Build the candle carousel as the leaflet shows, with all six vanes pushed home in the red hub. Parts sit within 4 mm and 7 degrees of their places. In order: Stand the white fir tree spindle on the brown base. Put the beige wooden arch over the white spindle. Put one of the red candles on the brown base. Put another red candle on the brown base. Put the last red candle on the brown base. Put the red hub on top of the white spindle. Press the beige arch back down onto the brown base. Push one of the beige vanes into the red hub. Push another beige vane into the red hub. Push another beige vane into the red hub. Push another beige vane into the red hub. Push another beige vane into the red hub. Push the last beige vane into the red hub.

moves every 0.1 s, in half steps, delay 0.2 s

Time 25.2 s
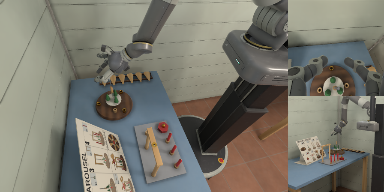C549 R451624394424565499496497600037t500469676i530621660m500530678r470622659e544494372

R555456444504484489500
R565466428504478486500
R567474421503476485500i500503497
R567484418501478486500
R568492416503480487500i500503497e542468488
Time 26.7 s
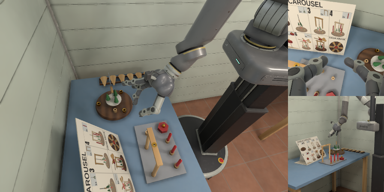C549 R505619338442577472455499589037t500469676i530621661m500530678r470622659e573471356

R568576482494498508500i500504496
R560582492495498507500e461600431
R537574495497498505500e465594446
R513558494e473574468
R499538496498500501500
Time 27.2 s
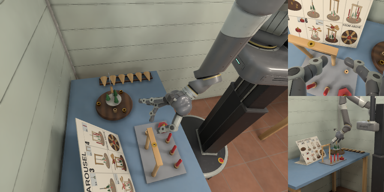C549 R524639332439572467452500588037t500469676i530621660m500530678r470622659e566490337

R495518497
R496506498
hold
hold
R491508495
R481520490t500504500i500503497m500496500r500503497
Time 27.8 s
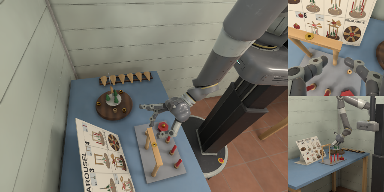C549 R524646330438571466452500588037t500469676i530621660m500530678r470622659e562501332

R476526486t500505500
R476526486m500496500
R478524489m500497499r500503497
R484518493t500507498i500501499m500489497r500500499
R491510495t500502500i500504496m500497500r500503497
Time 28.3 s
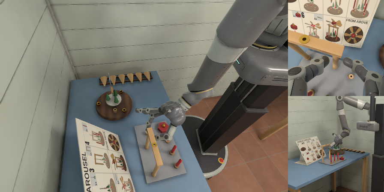C549 R519651328438571466452500588030t500473676i530620661m500526678r470621660e559506331

Rt500505499i500502498m500493499r500502498
Rt500497501i500505496m500504502r500505496
Rt500502501i500506495m500499502r500506495
Rt500503501m500498501
Rm500495500
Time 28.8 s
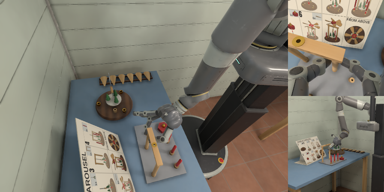C549 R516654327438571466452500588019t500477675i530619662m500519677r470619662e558508331

Rt500505500m500494500
Rt500501500m500499500
Rt500509497i500498501m500487495r500499501
Rt500517492i500495504m500474487r500495504
Rt500524488i500493506m500464480r500491507
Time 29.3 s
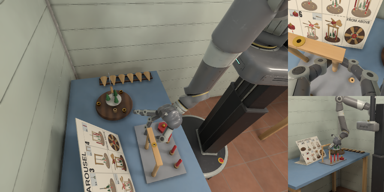C549 R516654327438571466452500588015t500479676i530625657m500518679r470624657e558508331

Ri500492506m500466481r500492506
Rt500523489i500492506m500465481r500492506
Ri500492506r500492505
Ri500492505r500492505
Ri500492505r500492505
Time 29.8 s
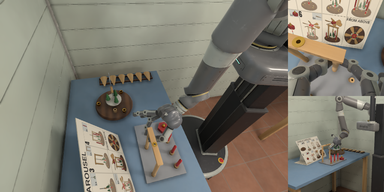C549 R516654327438571466452500588011t500482675i530614665m500516677r470614666e558508331

R500496500i500492505r500492505
R501480502i500492505r500492505e515480496
R500462503i500492504r500491504e519460505
R499450508502502499500
R491442520502502496500i500496502r500495502
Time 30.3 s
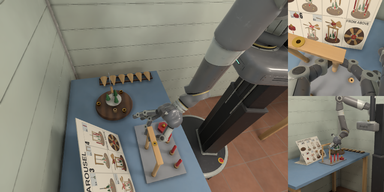C549 R516651327438571466452500588011t500482675i530602673m500516677r470601673e560507331

R480442545504500492500i500496501
R466446569504500489500e496430571
R459458586505500488500e488442577
R457468593505500488500e481454581
R456476594504500492500e477468582
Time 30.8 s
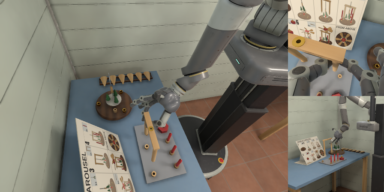C549 R511637338442575469453500588011t500482675i530594676m500516677r470595676e562489342

R454480595502500493500e477478579
R455484597e476486574
R455486597e473492571
R458490597500502500500e474500569
R458492597498502501500e475506567
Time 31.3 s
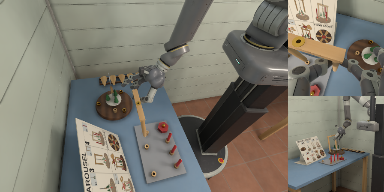C549 R499631364447580471453501588011t500482675i530594676m500516677r470595676e557481363

R455494597498500504500e474512566
R453496594497500505500e473518564
R450496590496500508500e474522563
R447498590496500508500e474526563
R442500590495500509500e473532564
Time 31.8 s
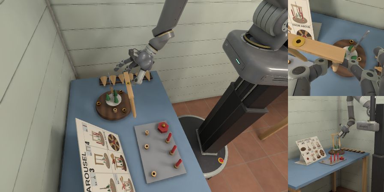C549 R487629390444577470453501588011t500482675i530594676m500516677r470595676e549483381

R438502585495500509500e473536559
R435504566496500508500
R435506544
R440510516500502503500
R449510498
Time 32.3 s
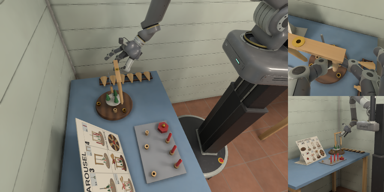C549 R470630412439572467453500588010t500482675i530594676m500516677r470595676e542492397

R465506492
R482502494
hold
hold
hold
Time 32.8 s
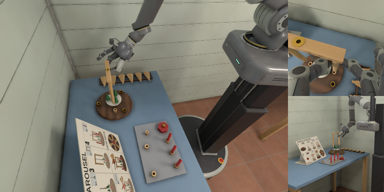C549 R460632412438571467453500588010t500482675i530594676m500516677r470595676e539498399

R500500500
R500502500
R500508500498500501500e495510497
R500514500497500503500
R500520500
R502520499
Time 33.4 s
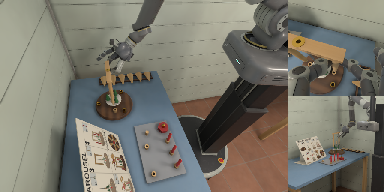C549 R460633412438571467454500589010t500482675i530594676m500516677r470595676e539499399

R503524500
R506532501
R507534502
R507532502
R506522501
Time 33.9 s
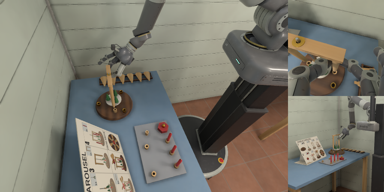C549 R461641412437570467453500588010t500482675i530594676m500516677r470595676e536504400

R503512500
hold
hold
hold
R502500499
R500504500
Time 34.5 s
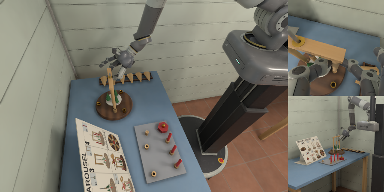C549 R461645412437570467453500589010t500482675i530594676m500516677r470595676e535508402

R500508500
R501510502e495510494
R501510502
R502510499
R500510500
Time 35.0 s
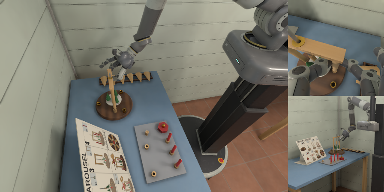C549 R462647413437570467454500589010t500482675i530594676m500516677r470595676e534510401

R500510500
R499512498
R499512498
R500510500t500517493m500472487
R503506500t500506498m500490496
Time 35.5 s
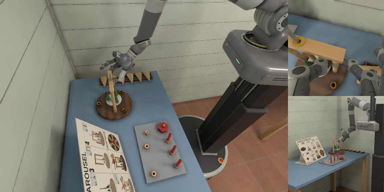C549 R461650412437570467453500589010t500482675i530594676m500516677r470595676e533512402

Rt500499500m500501500
Rt500498500m500502500
Rt500497500m500502500
Rt500496500m500503500
Rt500491500i500514493m500509500r500514493
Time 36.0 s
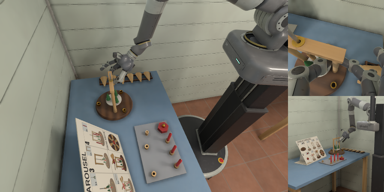C549 R462651412437570467454500589016t500480675i530594676m500518678r470595676e533513402

Ri500517491r500520489
Ri500521488r500520488
Ri500514491r500516489
Ri500512491r500511491
Ri500508493r500507494
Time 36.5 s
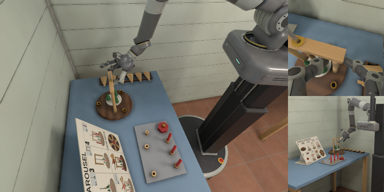C549 R462651412437570467454500589033t500471675i530614666m500527678r470615665e533514402

Ri500506495
Rr500502498
hold
R503498503t500499500
R518494509t500502500i500499501m500496499r500499501
R537488519t500501500i500501500m500499500r500501500
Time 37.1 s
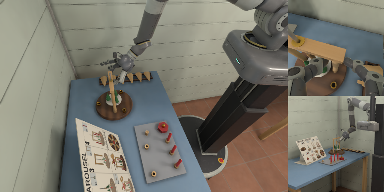C549 R462651412437570467454500589034t500470675i530624657m500528678r470624657e533514402

R552484525t500503500i500499501m500496499r500499501
R559482521500498500500t500499501i500500499m500501501r500500499e511476514
R571486501495490497500t500500501r500501499e511478514
R585490477491482492500i500504496r500505496e511480517
R589494460487474490500i500503497e508486516
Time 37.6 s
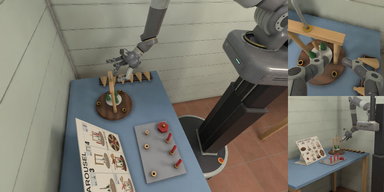C549 R472648417437570467453500588030t500472676i530622659m500525677r470622660e535508405

R586498447484468490500i500503497r500502498e503496513
R584502438483466488500i500503497
R581504435484466490500i500503497
R580506434482468491500i500503497
R580506431484468493500e492520496
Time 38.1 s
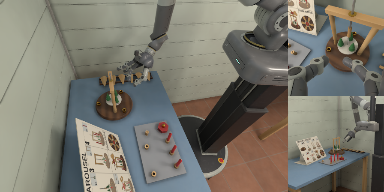C549 R496646405453570446434514574032t500471676i530619662m500526678r470625657e537506409

R578508428485470494500i500506494e489522486
R578510425488472495500
R577510426490474498500
R577512426494478502500
R575514425498482507500e489516462
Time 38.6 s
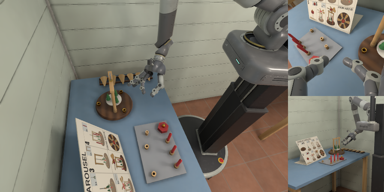C549 R518648385475563427418526551032t500471676i530618663m500526678r470625657e535510407

R573514422505488512500e491510448
R567514421514494517500
R564516424522500521500
R558522426524506519500e496514433
R551528427521508516500e494528445
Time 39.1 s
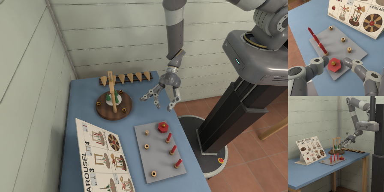C549 R538651364480563425410517539032t500471676i530619662m500526678r470625657e532513396

R532534435513506510500e491536476
R514536447e490540485
R500526466e493526488
R496514483
hold
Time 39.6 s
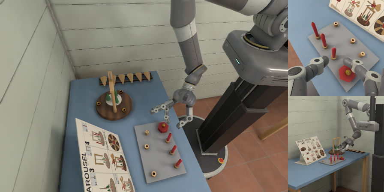C549 R548660346468571437411500545032t500471676i530619662m500526678r470625657e530521384

R500500500
R500500500
hold
R499502498
R496508493
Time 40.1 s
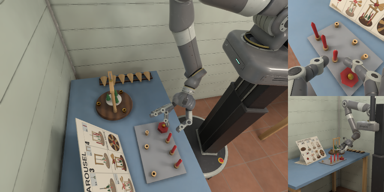C549 R548662344468570437411500545032t500471676i530619662m500526678r470625657e530522384

R493518482t500504500m500496500
R490526475t500505498i500505495m500494498r500499501
R488528473503500500500t500503500i500506495m500497500r500499500
R489524478t500505498i500505496m500493498r500498501
R490518482500500500500t500501501i500505495m500500501r500501499
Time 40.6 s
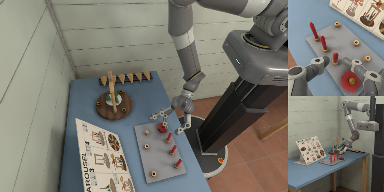C549 R546665340468570436411500545026t500474676i530619662m500523678r470625657e530526382

R495512488t500504499i500501499m500494498r500500501
Rt500499501i500502498m500502501r500501499
hold
Rt500502500m500500501
Rt500505500m500496500
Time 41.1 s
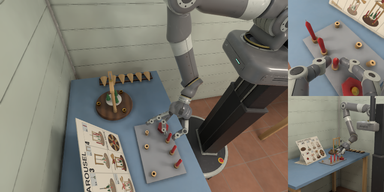C549 R544670336469571437411500545018t500478675i530624658m500518677r470624658e529529379

hold
Rt500504500m500496500
Rt500504500m500496500
Rt500505500m500496500
Rt500507497i500497502m500489495r500499501
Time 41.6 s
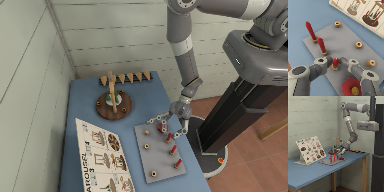C549 R544670336469571437411500545012t500481676i530625657m500517678r470624657e529529379

Rt500515493i500493506m500476488r500497503
Rt500522488i500493506m500465480r500494505
Ri500492506r500492506
Rt500522489i500492506m500466481r500492506
Rt500521490i500492506r500492506
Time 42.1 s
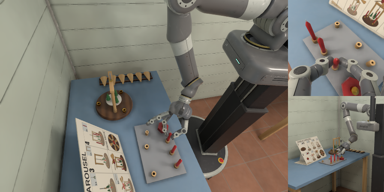C549 R544670336468571437411500545007t500484675i530619661m500514677r470622659e529529379

Ri500492505r500492505
R500496500i500492505r500492505
R500482500i500492505r500492505e503476495
R498462501i500492505m500465481r500493504e509458492
R493446504500502500500i500492504r500493504e513436500
